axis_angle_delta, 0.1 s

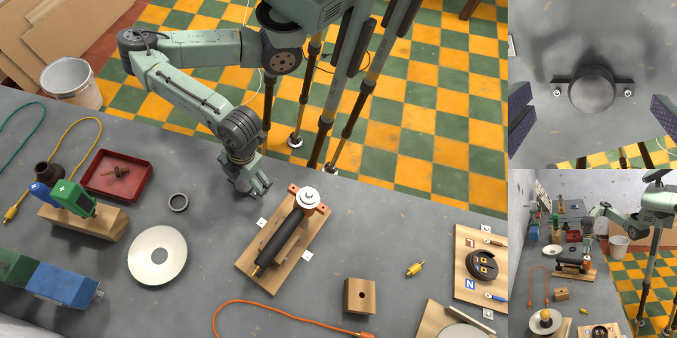R 518 174 45, 0 0 -100, 17 -99 0, 116. Base. Camera 750 466 824, -32 -34 -89, -74 68 0

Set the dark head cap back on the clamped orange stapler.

position: 0.0 0.0 -2.2; rotation: -0.99 -0.02 0.15 0.4
base: 0.0 0.0 0.0
